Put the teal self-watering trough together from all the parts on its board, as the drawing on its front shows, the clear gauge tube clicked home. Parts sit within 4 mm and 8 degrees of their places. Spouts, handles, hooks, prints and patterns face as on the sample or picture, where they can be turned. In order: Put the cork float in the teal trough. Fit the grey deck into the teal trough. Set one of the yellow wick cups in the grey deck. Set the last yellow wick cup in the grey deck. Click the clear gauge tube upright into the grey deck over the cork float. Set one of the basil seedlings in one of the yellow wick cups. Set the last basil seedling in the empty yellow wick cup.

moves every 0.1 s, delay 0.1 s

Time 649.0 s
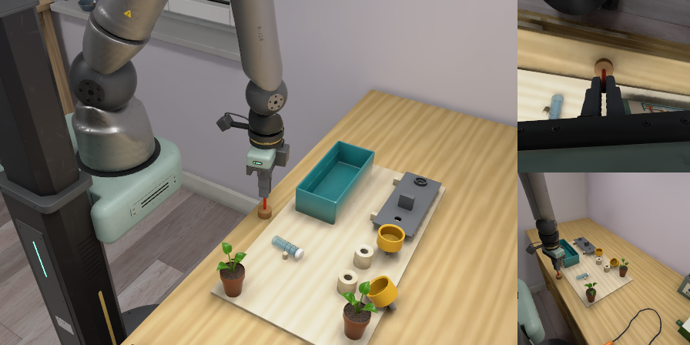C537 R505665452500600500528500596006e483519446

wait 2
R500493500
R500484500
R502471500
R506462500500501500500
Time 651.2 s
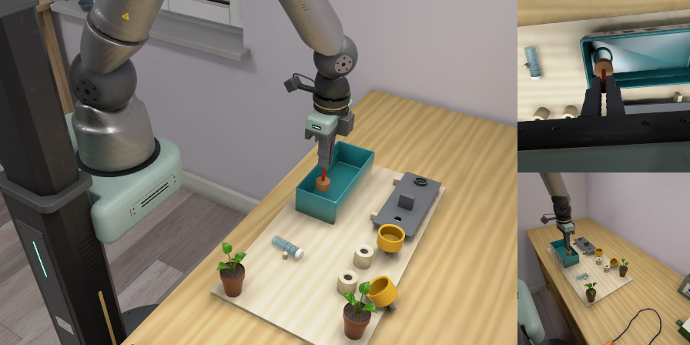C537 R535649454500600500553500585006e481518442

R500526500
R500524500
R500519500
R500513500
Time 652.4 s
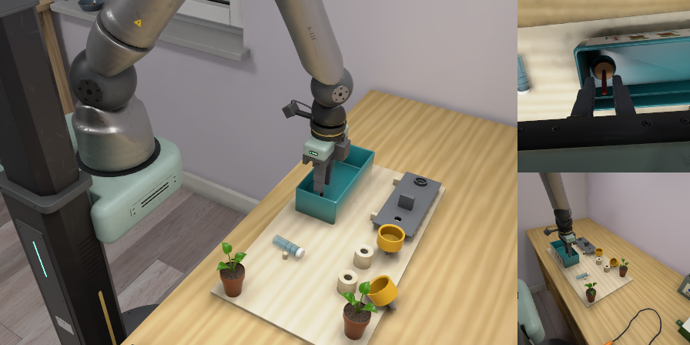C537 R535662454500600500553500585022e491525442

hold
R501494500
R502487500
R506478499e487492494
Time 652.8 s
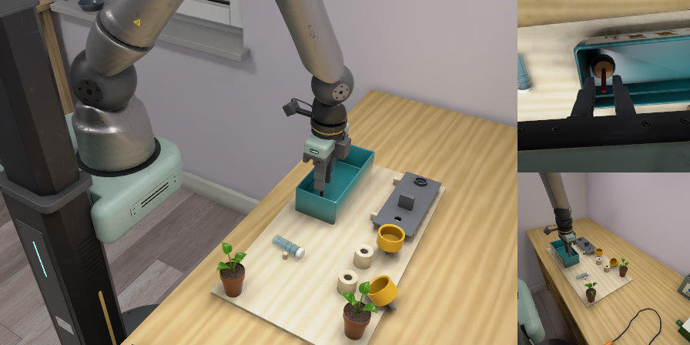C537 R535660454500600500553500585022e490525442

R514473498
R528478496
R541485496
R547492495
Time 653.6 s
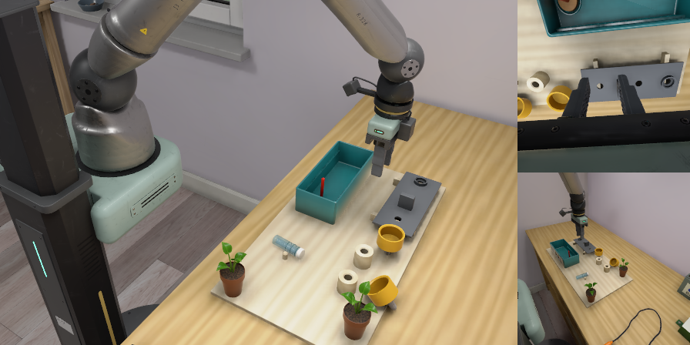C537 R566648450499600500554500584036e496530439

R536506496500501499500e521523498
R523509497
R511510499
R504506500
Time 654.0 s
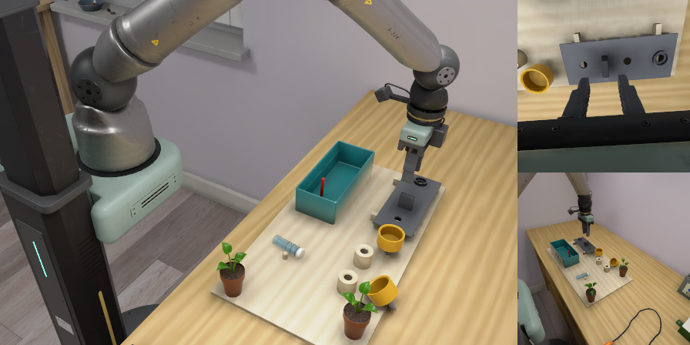C537 R579651448500600500554500584036e505540437

hold
hold
R500505500
R500512500
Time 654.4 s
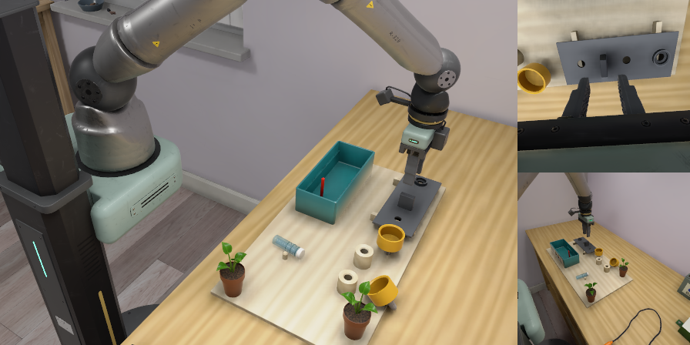C537 R579652448500600500554500584036e506541437

R500522500
R500529500
R500528500
R500524500
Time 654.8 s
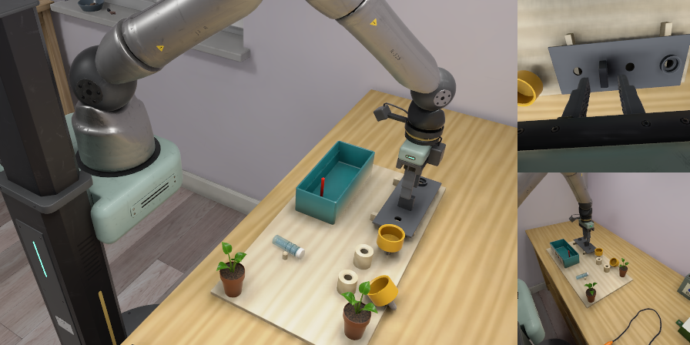C537 R579663448500600500554500584036e509546438

R500518501
R500512500
R499505500
hold
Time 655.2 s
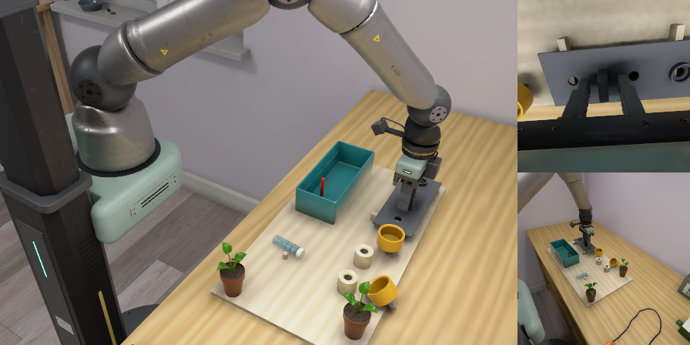C537 R579670448500600500554500584036e512550438

R500500500
R500500500500500500471
hold
hold
hold
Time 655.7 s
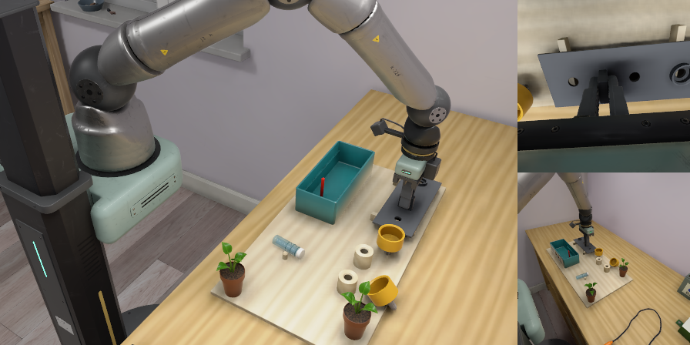C537 R579670449500600500554500584011e512551438

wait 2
R500492500
R498483501e493490498
R491472507e487480500
R484465514500498500500e481472505
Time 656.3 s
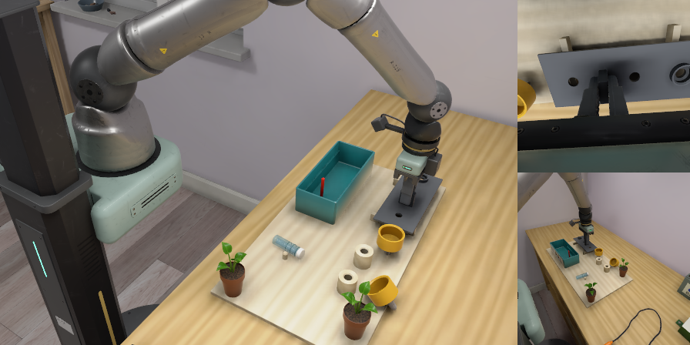C537 R579666449500600500554500584010e511548438

R478468521500491500500e480472507
R476479522500483501500e482478505
R481489516500473501500e488487498
R488494510500465500500e494494492
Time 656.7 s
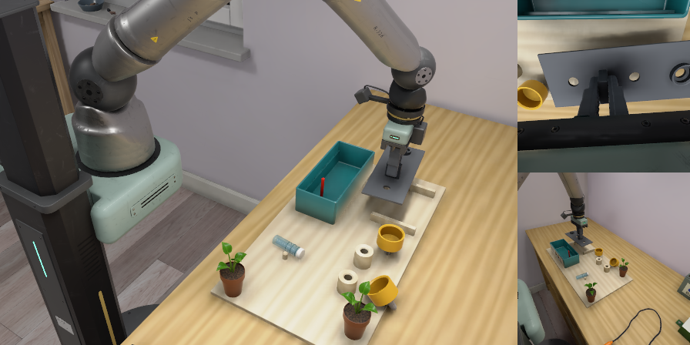C537 R571654456500600500546500589010e502537440

R492497507500462500500e496498489
R492498507500462500500
R492498507500462500500
R492497507500462500500
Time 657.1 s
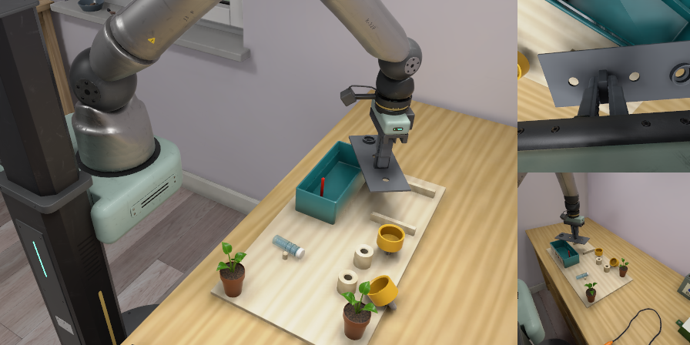C537 R565652461500600500487500599010e500535436

R493498507500461500500
R492498507500461501500e499503486
R492498507501461501500
R492498506501462500500
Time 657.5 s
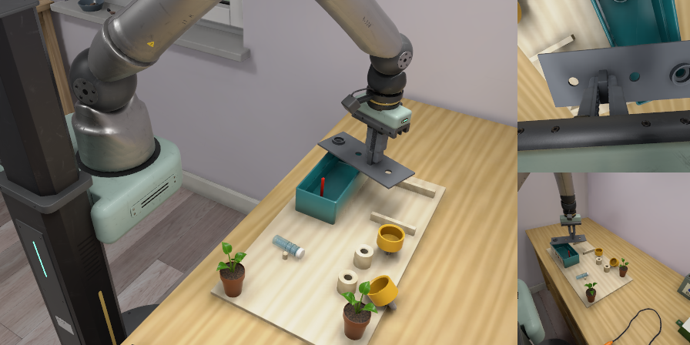C537 R562651464500600500433500574010e499535432

R492498507500462500500
R492498508500461500500
R492498507500461500500
R492498506500462500500e500505487
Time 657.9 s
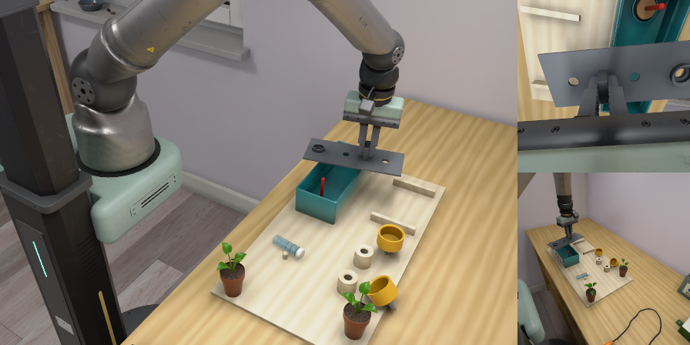C537 R558650467500600500403500524010e498536427

R492498507500462500500e501507486
R492498507501462500500
R492498507500461501500
R492498507500461500500
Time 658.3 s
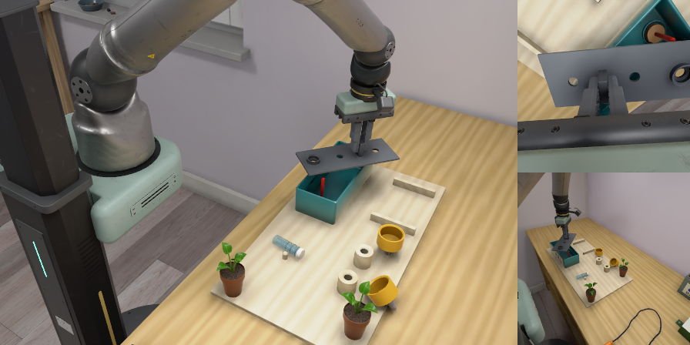C537 R555649470500600500406500466010e498538422

R491499508500464500500
R491500508500468500500
R492503508500478500500e503507495
R492505507500489501500
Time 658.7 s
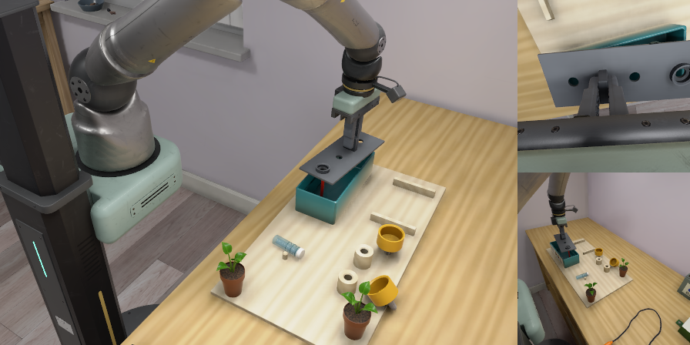C537 R551649473500600500439500421010e499540419

R495503504500496500500
R498501502500499500500
hold
hold
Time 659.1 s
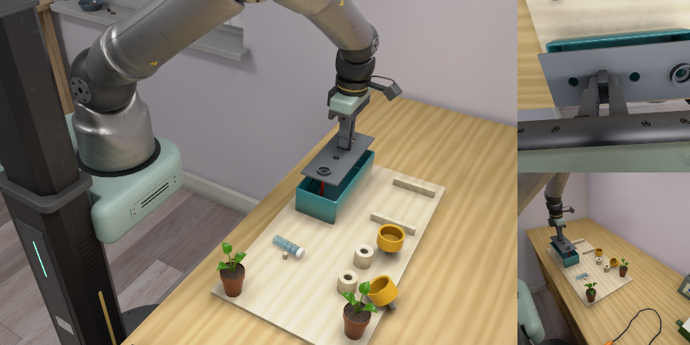C537 R549650475500600500447500415010e499542418

R500504499
R500509499
R500516500
R500521501
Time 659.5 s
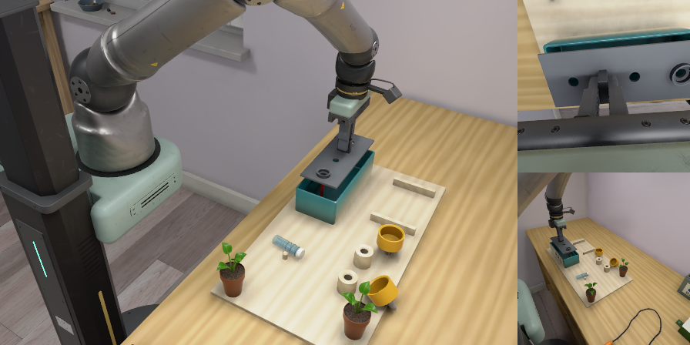C537 R549652475499600500447499415010e500543418

R500523501
R500522500
R500517499
R500512500
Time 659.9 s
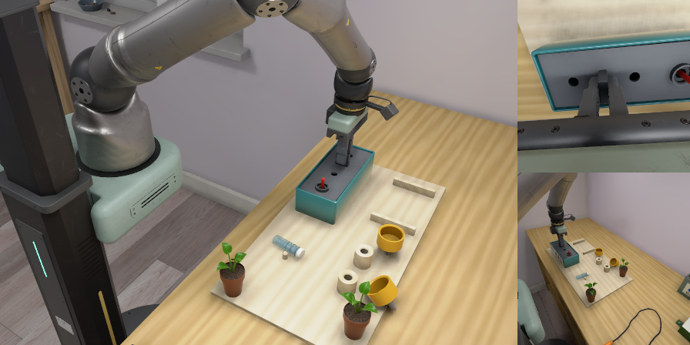C537 R549662475499600500447499415010e505547420

hold
R500501500
hold
hold
R500501500500500500517
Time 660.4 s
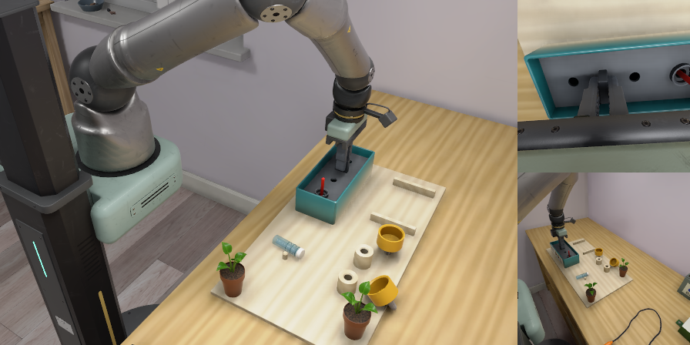C537 R549665475500600500447500415010e506549420

hold
hold
hold
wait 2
R500492500
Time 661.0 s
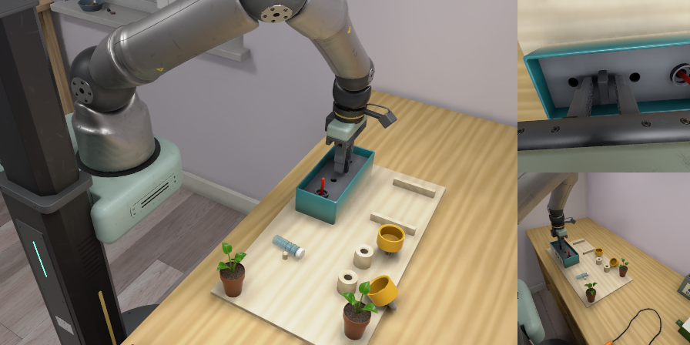C537 R549665475500600500447500415027e506549420

R500483499
R500472494e486487491
R500466486e481485486
R501472470
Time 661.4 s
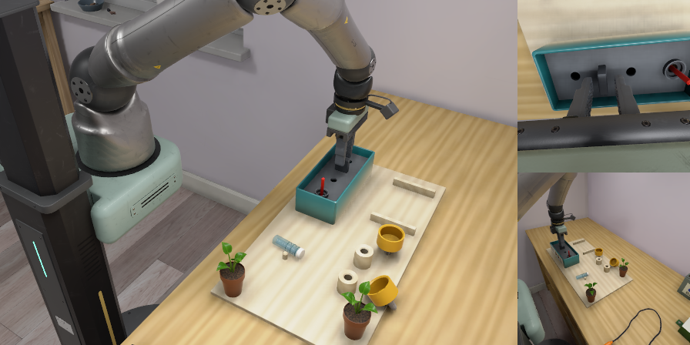C537 R549660475500600500447500415027e502545419

R502483456
R502492448
R502498447500500500536
R503502449497499496500e480498478
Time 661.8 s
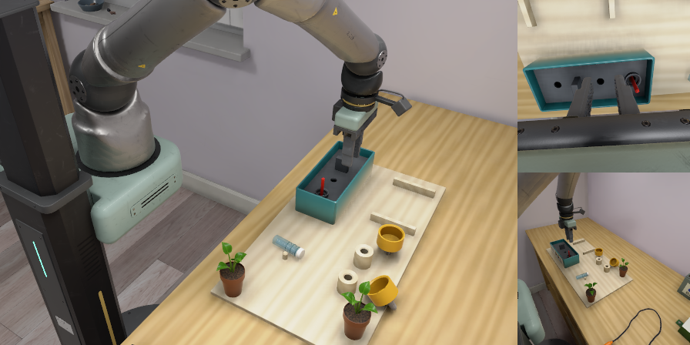C537 R549649457500600500447500415027e492540408

R504503451494499492500
R504503454493499488500
R505502457492499486500
R505502459491498485500
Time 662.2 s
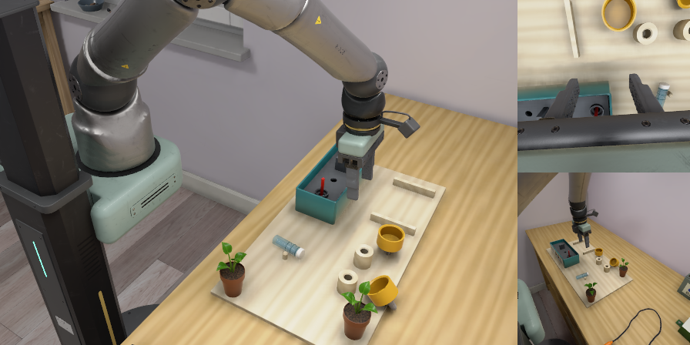C537 R551650435511599493448500414063e483537402

R506501459491498485500e487486506
R505501459491499485500e489489504
R505501459491499485500e490493501
R505501460492498486500e490501491
